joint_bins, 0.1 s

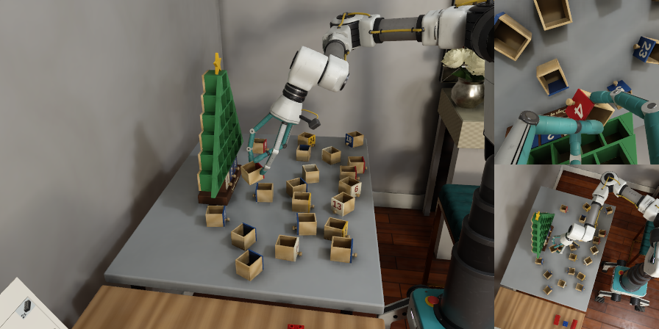R joints 87 35 -96 118 57 -76 50, 618 -22 118, 40 11 -91, 70 60 38, 44, tips 0 30 179, 25 12 201, -25 13 201. Torso joints 327. Camera 515 976 653, 12 -88 -47, -99 -12 -5

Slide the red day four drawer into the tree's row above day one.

121 120 128 123 108 121 158 43 128 128 128 128 128 128 128 128 128 128
